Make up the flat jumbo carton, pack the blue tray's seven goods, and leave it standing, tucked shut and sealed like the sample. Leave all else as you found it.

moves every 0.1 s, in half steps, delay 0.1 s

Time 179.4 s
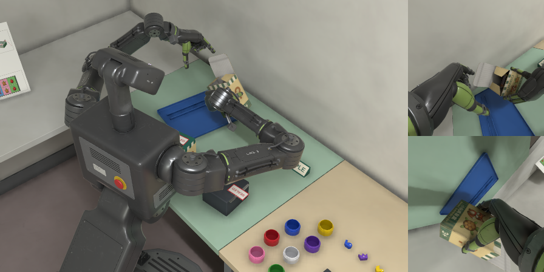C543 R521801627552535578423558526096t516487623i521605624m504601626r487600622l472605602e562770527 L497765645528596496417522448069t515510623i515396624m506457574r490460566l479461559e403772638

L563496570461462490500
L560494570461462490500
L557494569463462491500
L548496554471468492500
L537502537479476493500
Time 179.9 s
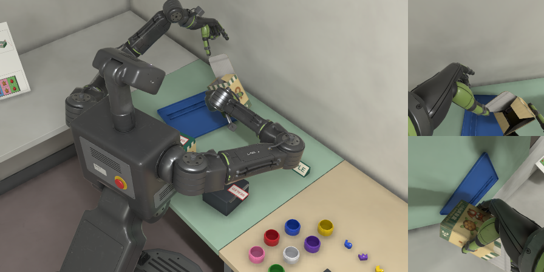C543 R521801627552535578423558526096t516487623i521605624m504601626r487600622l472605602e562770527 L513764663542587474442503419069t515510623i515396624m506457574r490460566l479461559e419769637

Rt498512503r501498500 L529518510
L520534487499496498500
L500526464
L478508453
L471502447e468514505
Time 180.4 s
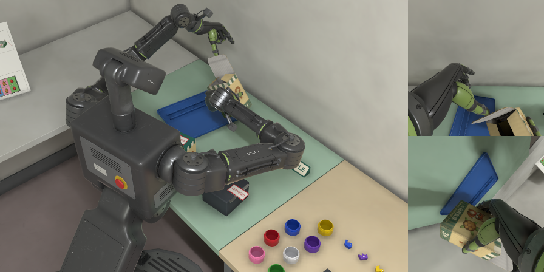C543 R521801627552535578423558526096t515487623i521605624m504601626r487600622l472605602e562770527 L518770662546584472449499414069t515510623i515396624m506457574r490460566l479461559e423772636

L475508446
L479514448t500501500
Rt500512503r500496501l500501499 L485520448
L493524452
L498526458
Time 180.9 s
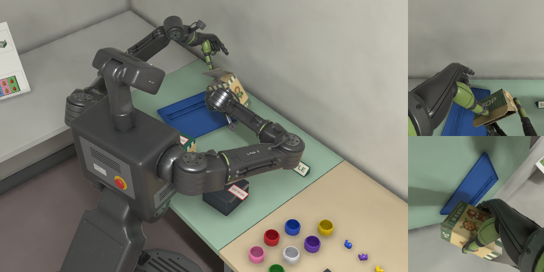C543 R521801627552535578423558526096t515488623i522605624m504601626r487600622l472605602e562770527 L512773648546584472449500414068t515510624i515396624m506457574r490460566l479461559e416777636

L499518473
hold
hold
hold
L502508486502498499500t499501499
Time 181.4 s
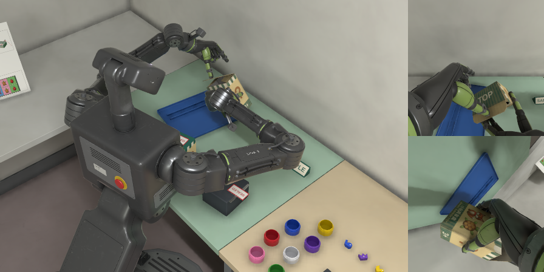C543 R521801627552535578423558526096t516488623i521605624m504601626r487600622l472606601e562770527 L512777644546584472449499414069t515510624i515396624m506457574r490460566l479461559e415780635

L502518473503496498500
L503524472506494495500
L505522478508494494500
L508520484508494494500
L508516488509494495500t501499500
